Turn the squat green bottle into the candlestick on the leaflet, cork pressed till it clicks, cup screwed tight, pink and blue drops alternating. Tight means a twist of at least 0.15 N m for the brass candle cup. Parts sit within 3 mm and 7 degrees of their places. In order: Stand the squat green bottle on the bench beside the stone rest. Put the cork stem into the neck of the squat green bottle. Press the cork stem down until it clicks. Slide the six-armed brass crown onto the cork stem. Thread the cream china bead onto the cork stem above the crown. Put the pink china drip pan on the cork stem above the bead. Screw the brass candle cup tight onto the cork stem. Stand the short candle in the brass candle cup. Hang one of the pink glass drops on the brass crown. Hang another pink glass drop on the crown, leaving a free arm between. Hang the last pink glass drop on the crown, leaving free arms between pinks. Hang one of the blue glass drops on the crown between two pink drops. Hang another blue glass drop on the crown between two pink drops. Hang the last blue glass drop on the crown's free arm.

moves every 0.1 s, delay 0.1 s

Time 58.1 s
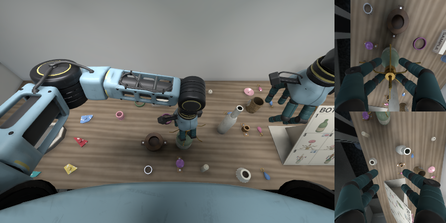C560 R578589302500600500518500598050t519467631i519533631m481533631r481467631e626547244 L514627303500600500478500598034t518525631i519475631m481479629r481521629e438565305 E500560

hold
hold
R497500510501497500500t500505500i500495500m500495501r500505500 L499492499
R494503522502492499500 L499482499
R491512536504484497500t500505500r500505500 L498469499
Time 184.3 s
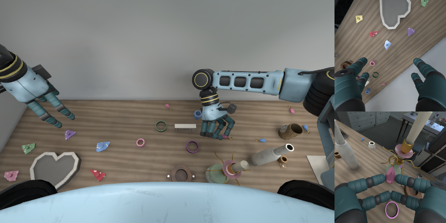C560 R546623291529558424416477451015t518484609i519515608m481507608r481494608e588563298 L419588305500600499433500575096t518556631i519444631m481444631r481556631e372547247 E500560

R479529490500495494500e459511509
R494520487501497498500
R503510489501499500500
Ri500497500
hold
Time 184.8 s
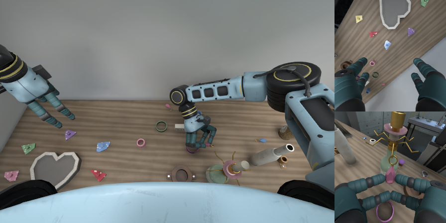C561 R536636288543553427419486443015t518484609i519515607m481507608r481494608e572566303 L419588305500600499433500575096t518556631i519444631m481444631r481556631e372547247 E500560

R500500499
hold
hold
hold
hold
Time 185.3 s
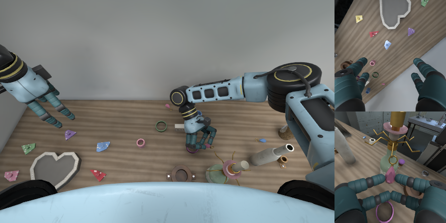C560 R536637288542553427419486443015t518484609i519515609m481507608r481494608e572566303 L419588305500600499433501575096t518556631i519444631m481444631r481556631e372547247 E500560

hold
hold
R502500499
hold
hold
hold
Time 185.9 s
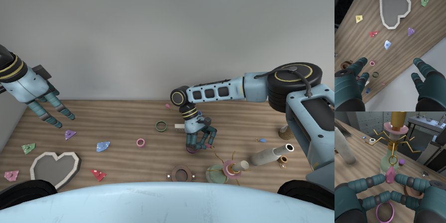C560 R536637288542553427419486443015t518484609i519515609m481507608r481494608e572566303 L419588305500600499433500575096t518556631i519444631m481444631r481556631e372547247 E500560

hold
R503502495500499499500
R506504490499499499500
R508507487
R508509487
R507509489
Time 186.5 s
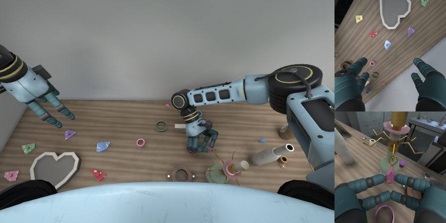C560 R538639285544552427419486442015t518484609i519515609m481507608r481494608e573567302 L419588305500600499433500575096t518556631i519444631m481444631r481556631e372547247 E500560

R506508491
R504506494
R502503497i500498498m500498499r500502499
Rt500501500i500499500m500499500r500501500
Rt500499500i500501500m500501500r500499500
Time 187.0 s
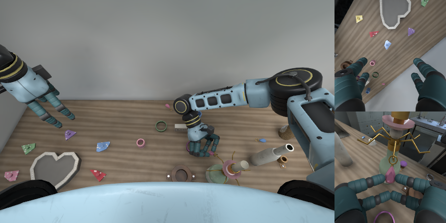C560 R539642282544552427419486442015t518484609i519516609m481507608r481494608e575569301 L419588305500600499433500575096t518556631i519444631m481444631r481556631e372547247 E500560

Rt500496500i500503500m500503500r500497500
Rt500494500i500505500m500505500r500495500
Rt500492500i500509500m500513500r500486500
Rt500497500i500504500m500512501
Rm500510501r500489501
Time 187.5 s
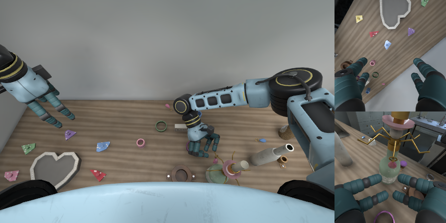C560 R539642282543552427419486442026t518478609i519520609m481512608r481489608e575569301 L419588305500600499433500575096t518556631i519444631m481444631r481556631e372547247 E500560

hold
hold
Rr500499500
hold
hold
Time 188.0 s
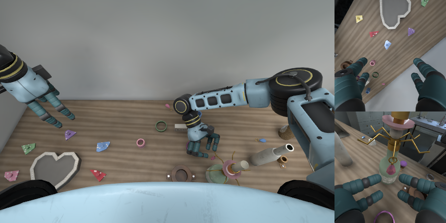C560 R539642282543552427419486442029t518478609i519522609m481522609r481478609e575569301 L419588305500600499433500575096t518556631i519444631m481444631r481556631e372547247 E500560

hold
hold
hold
hold
hold
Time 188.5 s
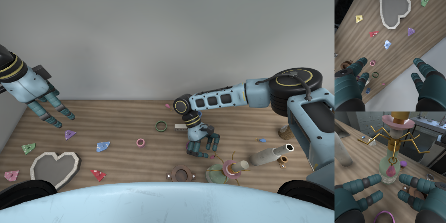C560 R539642282543552427419486442029t518478609i519522609m481522609r481478609e575569301 L419588305500600499433500575096t518556631i519444631m481444631r481556631e372547247 E500560

hold
hold
hold
hold
hold
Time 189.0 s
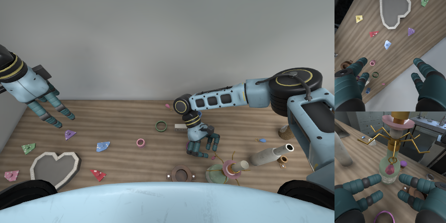C560 R539642282543552427419486442029t518478609i519522609m481522609r481478609e575569301 L419588305500600499433500575096t518556631i519444631m481444631r481556631e372547247 E500560

R500499500
R496496507
R493493516501500500500t500499500i500501500m500501500r500499500
R496491527505503501500
R505491535510507502500e507484503
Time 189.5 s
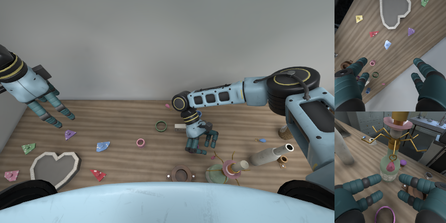C560 R538640286543553427419487442029t518477609i519523609m481522609r481478609e573569302 L419588305500600499433500575096t518556631i519444631m481444631r481556631e372547247 E500560

R523494540518513504500m500501500
R540497543525518506500
R552500544530521507500
R557501544533522507500
R558501544535521507500e561475462
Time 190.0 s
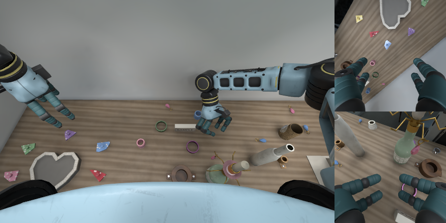C561 R551639305522578441408496461030t518477609i519523609m481523609r481477609e589559298 L419588305500600499433501575096t518556631i519444631m481444631r481556631e372547246 E500560

R556501543535520506500
R552501540533519505500
R546501536530517504500
R536501528524513503500
R526501520518509502500
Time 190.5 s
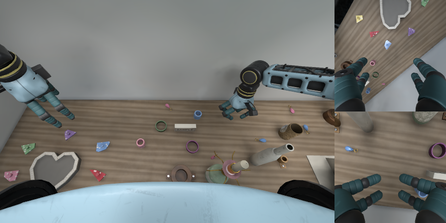C560 R574640325502599483400500490030t518477609i519523609m481523609r481477609e612551280 L419588305500600499433500575096t518556631i519444631m481444631r481556631e372547247 E500560

R516501512511505501500
R508501506507503500500
R503500502
hold
hold
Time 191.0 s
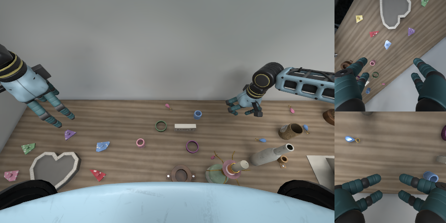C560 R579640329500600497400500497030t518477609i519523609m481523609r481477609e617551273 L419588305500600499433500575096t518556631i519444631m481444631r481556631e372547247 E500560

hold
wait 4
B500497500
B500490500
B500479500
R503501499 B500468500
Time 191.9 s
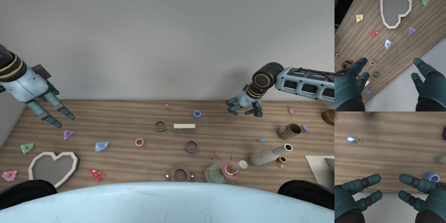C560 R580640329501600497400501497030t518477609i519523609m481523609r481477609e617551273 L419588305500600499433501575096t518556631i519444631m481444631r481556631e372547247 E500560

B500459500
B500451499
B500444499
B500440500
B499438500
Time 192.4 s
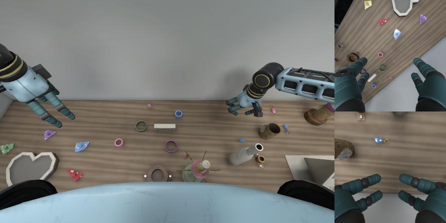C560 R580640329500600497400500497030t518477609i519523609m481523609r481477609e617551273 L419588305500600499433500575096t518556631i519444631m481444631r481556631e372547247 E500560

B499438500
B500439499
B500443499
B500449500
B500457500
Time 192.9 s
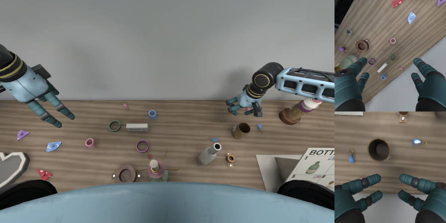C560 R579641329500600497400500497030t518477609i519523609m481523609r481477609e613551273 L419588305500600499433500575096t518556631i519444631m481444631r481556631e368547247 E500560

B500466500
B500476500
B500486500
hold
hold
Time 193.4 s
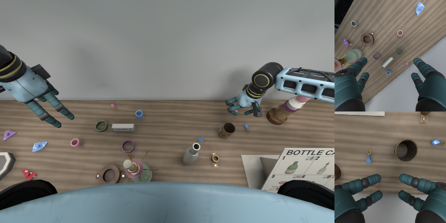C560 R579641330500600497400500497030t518477609i519523609m481523609r481477609e615551274 L418588305500600499433500575096t518556631i519444631m481444631r481556631e370547247 E500560

hold
hold
hold
hold
hold
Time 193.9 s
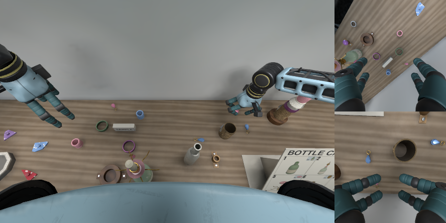C560 R579640329500600497400500497030t518477609i519523609m481523609r481477609e617551273 L419588305500600499433500575096t518556631i519444631m481444631r481556631e372547247 E500560

hold
hold
R507509506
R516519514
R526530522
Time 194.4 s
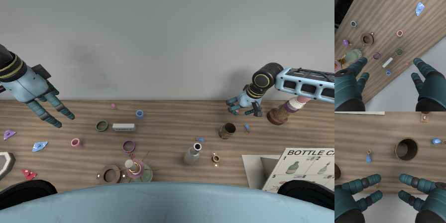C560 R580641330500600497400500497030t518477609i519523609m481523609r481477609e616552274 L419588305500600499433500575096t518556631i519444631m481444631r481556631e372547247 E500560

R531536527
R530539526
R525537522
R516531514
R508523506
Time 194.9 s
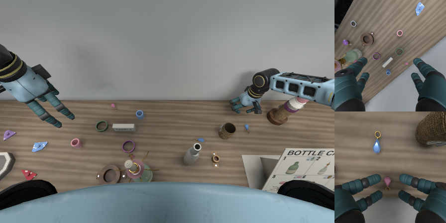C561 R593658341500600496400500497030t518477609i519523609m481523609r481477609e610559281 L419588305500600499433500575096t518556631i519444631m481444631r481556631e371547246 E500560

R503514501
hold
hold
hold
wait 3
R500508499
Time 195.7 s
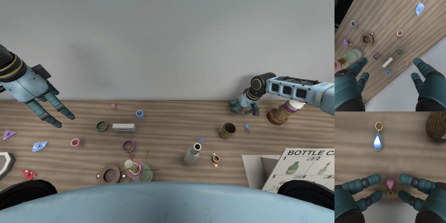C560 R594663343500600497400500497030t518477609i519523609m481523609r481477609e607563283 L419588305500600499433500575096t518556631i519444631m481444631r481556631e372547247 E500560

R500516499
R500520499
R500518500e489510508
R500515500
R500512500
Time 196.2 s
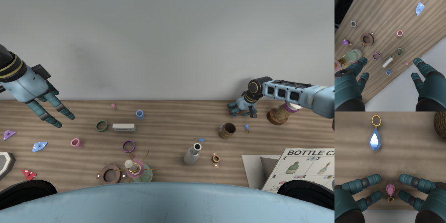C560 R594670343500600497400500497030t518477609i519523609m481523609r481477609e604567285 L419588305500600499433500575096t518556631i519444631m481444631r481556631e372547247 E500560

R500508499
hold
R501503498500499500500t500505500i500495500m500496501r500504501
hold
Rt500505500i500495500m500496501r500504501
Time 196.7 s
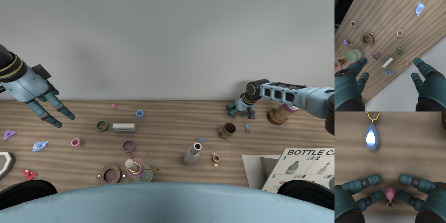C560 R594672344500600498400500497029t518477609i519523609m481522608r481478608e603569286 L419588305500600499433500575096t518556631i519444631m481444631r481556631e372548247 E500560

Rt500505500i500495500m500496501r500504501
Rt500505500i500495500m500496501r500504501
Rt500505500i500495500m500496501r500504501
R500502499t500505500i500495500m500496501r500504501
Rt500505500i500495500m500501501r500499501
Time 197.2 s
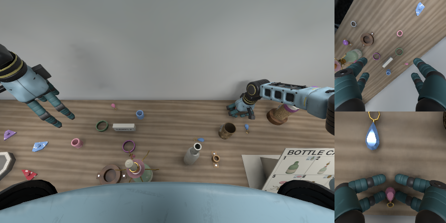C560 R594672343500600498400500496013t518486609i519515609m481516608r481484608e603569286 L419588305500600499433500575096t518556631i519444631m481444631r481556631e372548247 E500560

Rt500505500i500495500
Rt500505500i500495500
Rt500505500i500495500
Rt500504500i500495500
Rt500499500i500500499m500500501r500500501
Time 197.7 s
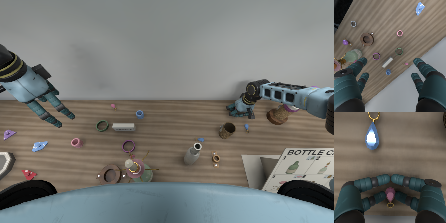C560 R594673343500600498400500496000t518492609i519509609m481516608r481484608e603569286 L419588305500600499433500575096t518556631i519444631m481444631r481556631e372548247 E500560

Rt500500499i500498498m500497499r500503499
Rt500501499
Ri500497498m500496499r500504499
R500500498
R500497498
R501493499
R501489499
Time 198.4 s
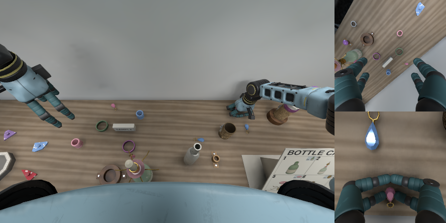C560 R594672343500600497400500496000t518494608i519507608m481515608r481485608e603568286 L419588305500600499433500575096t518556631i519444631m481444631r481556631e372547247 E500560

R500485499
R499480498
R500480499
R500484499
R501490499t501500500i500499499m500499499r500501499
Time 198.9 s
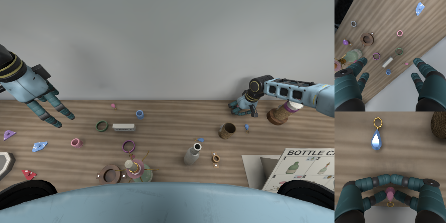C560 R594666343500600497400500496000t518494608i519507608m481515608r481485609e606564284 L419588305500600499433500575096t518556631i519444631m481444631r481556631e372547247 E500560

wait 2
Rr500502499
hold
Rt499501499
R498495499500501498500
R496488499501501496500
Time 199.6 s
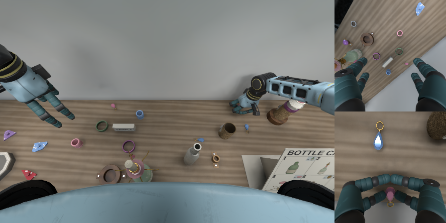C560 R594663343500600497400500496000t519494608i519507608m481516609r481484609e607563284 L419588305500600499433500575096t518556631i519444631m481444631r481556631e372547247 E500560

R494476499502502492500
R491465498503504489500e505478500
R488455498506505486500e505472500
R486450498509506485500
R486447497514507485500
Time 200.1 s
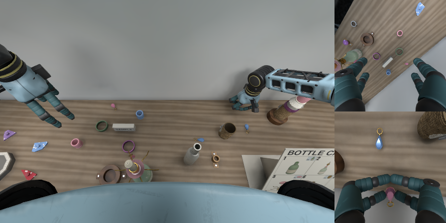C560 R591652343513599501401513501000t518494608i519507608m481516609r481484609e609555283 L419588305500600499433500575096t518556631i519444631m481444631r481556631e371547247 E500560

R486447497520508486500
R487448496524509488500
R487451496527509491500
R488454496529509494500
R488457497531509497500
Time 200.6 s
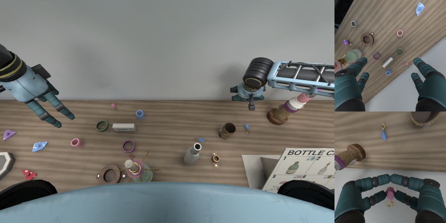C560 R586628342534590527407530520000t518494608i519507608m481516609r481484609e614546277 L419588305500600499433500575096t518556631i519444631m481444631r481556631e372547247 E500560

R489460497531508500500e510497484
R490463497531507502500e508499486
R492466497530507504500e507501487
R493470497528506504500
R494475498523505504500
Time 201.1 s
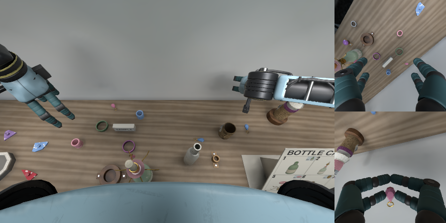C560 R581610342540569560411515543000t518494608i519507608m481516609r481484609e619546269 L419588305500600499433500575096t518556631i519444631m481444631r481556631e372548247 E500560

R496484498516503503500
R498491499509501501500
hold
R500499499501500500500
hold
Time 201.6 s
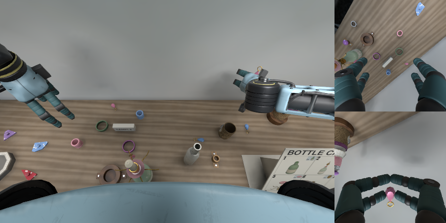C560 R579603342541555573412501548000t518494608i519507608m481516609r481484609e620547267 L419588305500600499433500575096t518556631i519444631m481444631r481556631e372547247 E500560

hold
hold
B498501500
B494505500
B487510500
B480515500
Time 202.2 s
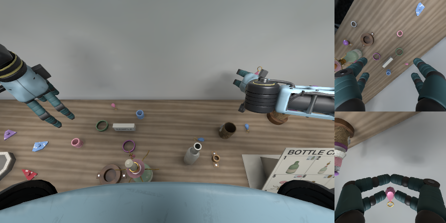C561 R579603342541555573412501548000t518494608i519507608m481516609r481484609e619547266 L419588305500600499433500575096t518556631i519444631m481444631r481556631e371547246 E500560

B474519500
B468524500
B462528500
B457532500
B454535500
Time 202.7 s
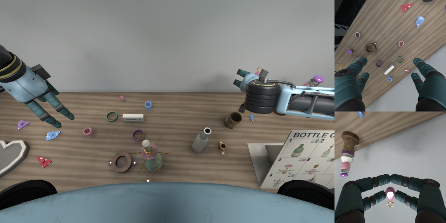C561 R579603342541555573412501548000t518494608i519507608m481516609r481484609e618547264 L419588304500600499433500575096t518556631i519444631m481444631r481556631e369547244 E500560

B450537500
B447539500
B445541500
B444542500
B444542501
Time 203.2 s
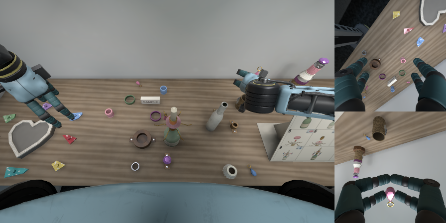C561 R579603342541555573412501548000t518494608i519507608m481516609r481484609e617547264 L419588305500600499433500575096t518556631i519444631m481444631r481556631e369547243 E500560

B444541501
B445540500
B448539500
B451537500
B455534500
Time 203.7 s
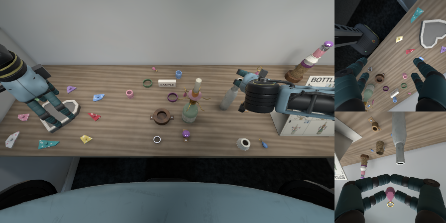C560 R579603342541555573413501548000t518494608i519507608m481516609r481484609e620547268 L419588305500600499433500575096t518556631i519444631m481444631r481556631e372548247 E500560

B459530500
B464526500
R502500500 B470522500
B476518500
B482513500
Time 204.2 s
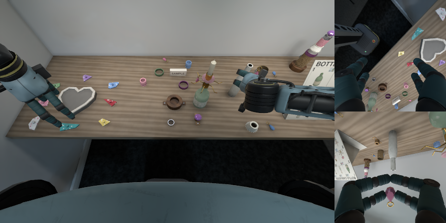C560 R580603343541555573413501548000t518494608i519507608m481516609r481484609e620547268 L419588305500600500433500575096t518556631i519444631m481444631r481556631e372548248 E500560

B489508500
hold
hold
hold
hold
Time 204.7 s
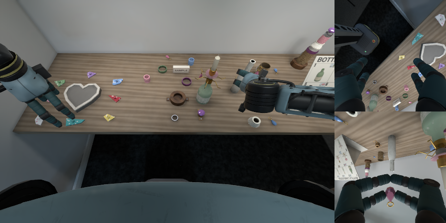C560 R580603343541555573412501548000t518494608i519507608m481516609r481484609e621547268 L419588305500600500433500575096t518556631i519444631m481444631r481556631e372548248 E500560

hold
hold
hold
hold
hold
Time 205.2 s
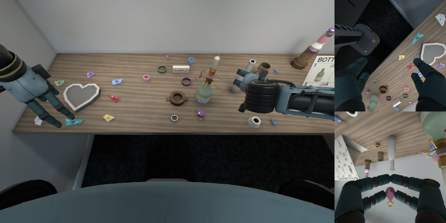C560 R579603342541555573412501548000t518494608i519507608m481516609r481484609e620547267 L419588305500600499433500575096t518556631i519444631m481444631r481556631e372547247 E500560

R494504499
R485509498499500499500
R473517497
R465524497498501499500
R458529498498501499500
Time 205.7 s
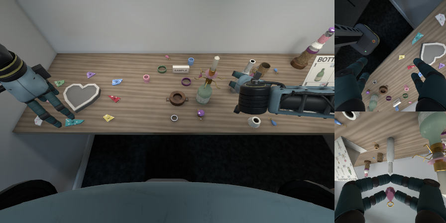C560 R576605342541555573413502548000t518494608i519507608m481516609r481484609e617547273 L419588305500600499433500575096t518556631i519444631m481444631r481556631e371547247 E500560

R455532497498501499500e457515547
R453532497e455519542
R453532496e453522536
R453532496501499501500
R454532496
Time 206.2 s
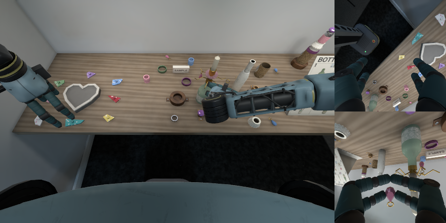C560 R555620341544556571413504550000t518494608i519507608m481516609r481484609e598554293 L419588305500600499433500575096t518556631i519444631m481444631r481556631e372547247 E500560

R458532499502498502500
R465530503502499503500
R481523508
R495516510501499501500
R503508508
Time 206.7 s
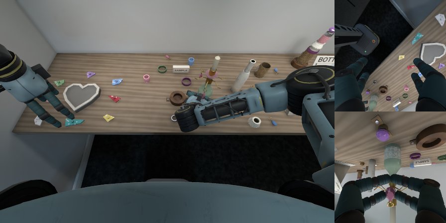C560 R538634342542555572413501549000t518494608i519507608m481516609r481484609e582566300 L419588305500600499433500575096t518556631i519444631m481444631r481556631e372547247 E500560

hold
hold
hold
hold
hold
hold
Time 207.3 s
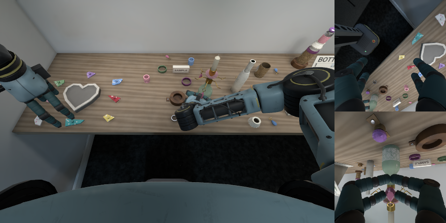C560 R538636345541555573413501549000t518494608i519507608m481516609r481484609e581567300 L419588305500600499433500575096t518556631i519444631m481444631r481556631e372547247 E500560

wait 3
R502500500
hold
hold
R501499499
hold
hold
R497501502500504501500
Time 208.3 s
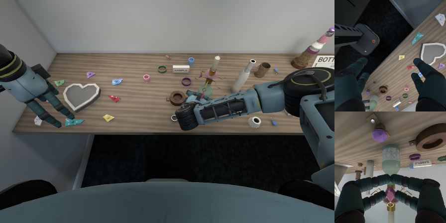C560 R538636345541555573413501549000t518494608i519507608m481516609r481484609e581567300 L419588305500600499433500575096t518556631i519444631m481444631r481556631e372547247 E500560

R495502506500508501500
R495504508500509501500
R498505509500507501500
R503507509500504500500e491501502
R506507509e496500501
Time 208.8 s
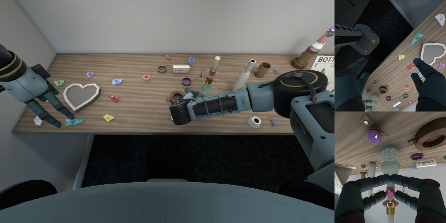C560 R537638348548555568418500557000t518494608i519507608m481516609r481484609e577570300 L419588305500600499433500575096t518556631i519444631m481444631r481556631e372547247 E500560

R506507507
R505507505
hold
R502502500
Rt500497500i500503500m500500499r500500499
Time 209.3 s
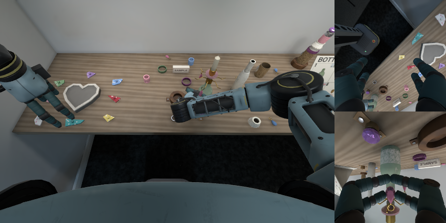C560 R539641351549555568418501558000t518494608i519507608m481516609r481485609e576570301 L419588305500600499433500575096t518556631i519444631m481444631r481556631e372547247 E500560

R501500499t500490501i500510501m500504500r500496500
Rt500485501i500514501m500506501r500494501
Ri500512501m500506501r500494501
hold
Rm500502500
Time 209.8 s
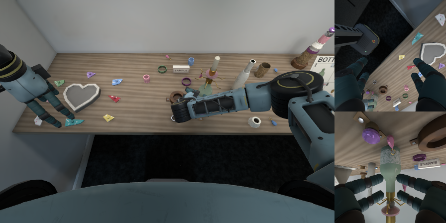C560 R539641351548555568418500558024t518480609i519520609m481521609r481479609e576570301 L419588305500600499433500575096t518556631i519444631m481444631r481556631e372547247 E500560

hold
hold
hold
hold
hold
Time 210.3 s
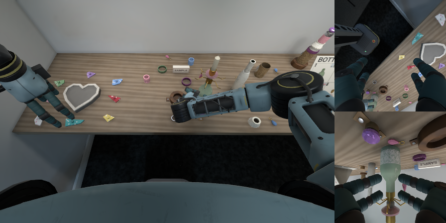C560 R539641351548555568418500558027t518478609i519522609m481522609r481478609e576570301 L419588305500600499433500575096t518556631i519444631m481444631r481556631e372547247 E500560

hold
R498498495
R495495490
R491493484
R489491481
R489493483
